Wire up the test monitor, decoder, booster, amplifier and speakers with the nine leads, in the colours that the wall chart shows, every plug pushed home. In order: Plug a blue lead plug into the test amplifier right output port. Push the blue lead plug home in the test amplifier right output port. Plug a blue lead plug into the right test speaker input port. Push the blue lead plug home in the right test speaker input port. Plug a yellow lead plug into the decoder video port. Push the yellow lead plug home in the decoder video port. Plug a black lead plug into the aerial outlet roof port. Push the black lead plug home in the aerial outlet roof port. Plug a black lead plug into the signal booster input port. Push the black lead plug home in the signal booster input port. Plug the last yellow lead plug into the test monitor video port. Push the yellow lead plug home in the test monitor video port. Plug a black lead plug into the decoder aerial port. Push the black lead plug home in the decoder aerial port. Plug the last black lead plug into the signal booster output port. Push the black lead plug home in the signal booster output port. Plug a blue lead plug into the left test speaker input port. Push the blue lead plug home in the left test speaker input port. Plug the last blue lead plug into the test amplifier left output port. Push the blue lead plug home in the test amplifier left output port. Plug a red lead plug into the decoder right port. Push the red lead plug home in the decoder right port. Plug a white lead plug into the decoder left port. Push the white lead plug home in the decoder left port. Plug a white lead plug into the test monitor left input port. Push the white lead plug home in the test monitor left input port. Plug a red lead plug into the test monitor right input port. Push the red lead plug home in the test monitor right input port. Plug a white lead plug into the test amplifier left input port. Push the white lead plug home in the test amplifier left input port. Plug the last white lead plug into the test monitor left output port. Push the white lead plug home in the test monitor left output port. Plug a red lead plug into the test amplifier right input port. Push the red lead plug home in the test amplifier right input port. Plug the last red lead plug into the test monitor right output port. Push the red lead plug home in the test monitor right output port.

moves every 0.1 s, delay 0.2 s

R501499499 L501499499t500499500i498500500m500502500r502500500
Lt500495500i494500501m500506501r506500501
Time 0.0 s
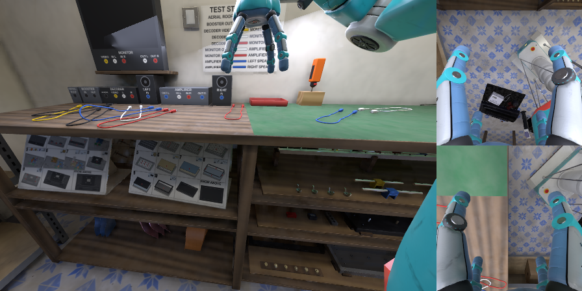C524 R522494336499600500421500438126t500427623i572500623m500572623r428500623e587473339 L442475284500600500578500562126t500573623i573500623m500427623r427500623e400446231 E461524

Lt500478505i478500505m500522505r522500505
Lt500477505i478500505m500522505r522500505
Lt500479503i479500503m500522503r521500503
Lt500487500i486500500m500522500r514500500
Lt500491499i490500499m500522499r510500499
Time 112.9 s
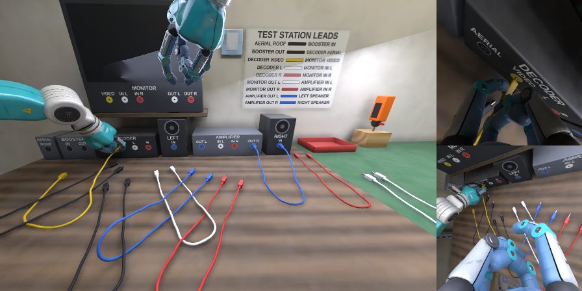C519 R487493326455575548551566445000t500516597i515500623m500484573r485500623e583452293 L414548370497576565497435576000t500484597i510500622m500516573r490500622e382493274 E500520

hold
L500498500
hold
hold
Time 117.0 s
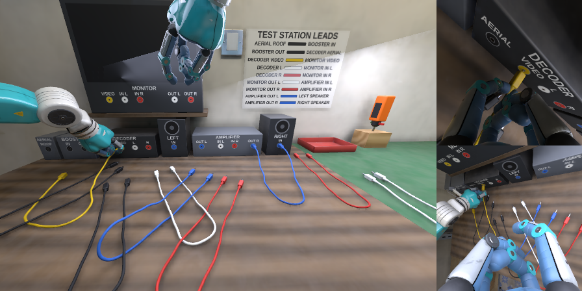C519 R487493326455575548551566445000t500516597i515500623m500484573r485500623e583452293 L414549367497577564497436577000t500484597i508500619m500516573r494500618e380493272 E500520

L500497513
L499497514
L499497512e504495505
L500497506e500496501
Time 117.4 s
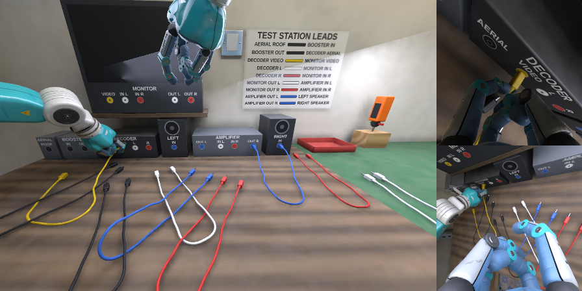C519 R487493326455575549551566445000t500516598i515500623m500484573r485500623e583452293 L414549369497577563496437577000t500484597i507500618m500516573r493500618e381494274 E500520

L500498500
L499499500501500500500
hold
L499499501
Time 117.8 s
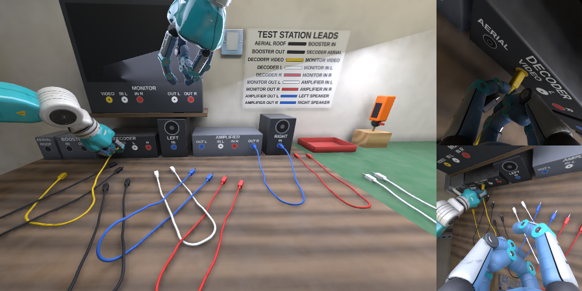C520 R487493326455575548551566445000t500516597i515500623m500484573r485500623e583452292 L414549367497577564497436577000t500484597i507500619m500516573r493500618e380492272 E500520

hold
Li498500498r502500498
Li509500499r491500499
hold
Li509500499r491500499
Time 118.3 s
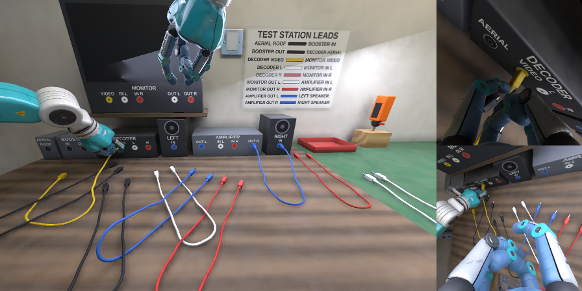C519 R487493326455575548551566445000t500516598i515500623m500484573r485500623e583452293 L414549368497577564497436577000t500484597i509500618m500516573r491500618e380492272 E500520

Li506500503r493500503
L501498499i501500503r499500503
Li497500502r504500502
Li497500502r504500502
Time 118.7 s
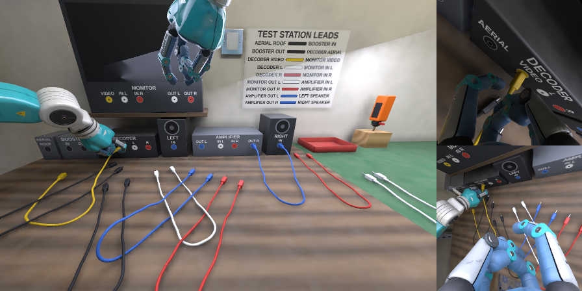C520 R487493326455575548551566445000t500516598i515500623m500484573r485500623e583452292 L414549368497577564497436576000t500484597i518500620m500516573r482500619e380492272 E500520

Li498500503r502500503
Lr500500503
hold
hold
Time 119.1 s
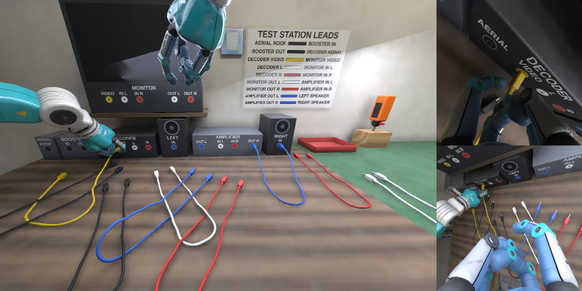C520 R487493326455575548551566445000t500516597i515500623m500484573r485500623e583452292 L414549368497577564497436576000t500484597i515500623m500516572r485500623e380492272 E500520

hold
L501486486500501500500
L503475471500502500500
L508478461500503500500
L516492457500503500500
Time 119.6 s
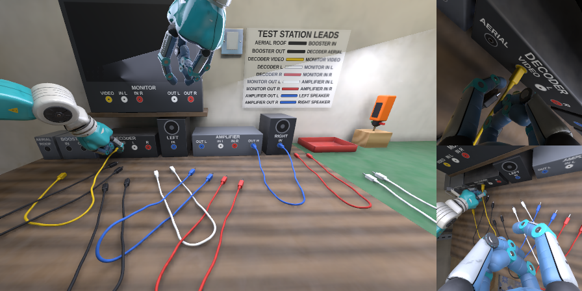C520 R487493326455575548551566444000t500516598i515500623m500484572r485500623e583452292 L415544362498576564498436576000t500484597i515500623m500516573r485500623e376489269 E500520

L519506461500503500500
L518515467500503500500
L514517474500503500500e497506494
L510514481e498507495
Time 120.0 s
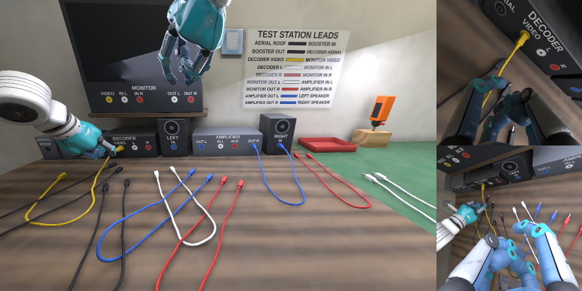C520 R487493326455575548551566445000t500516597i515500623m500484573r485500623e583452292 L422546346501576564501436576000t500484597i515500623m500516572r485500623e371490262 E500520

L505507490e499505497
hold
hold
hold
